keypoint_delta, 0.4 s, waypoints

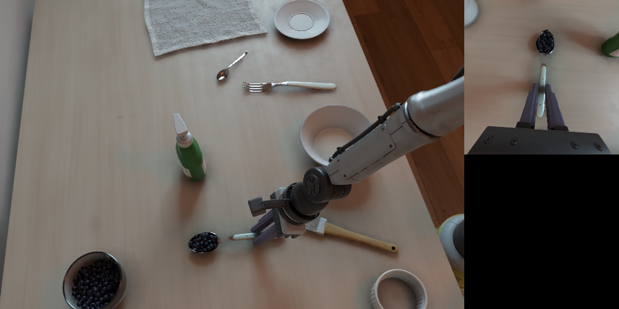R -9 807 257, -47 88 -5, -11 0 99, 14. Camera 828, -7 88 48, 100 7 0

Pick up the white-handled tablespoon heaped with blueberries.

R502480500494498513497498485
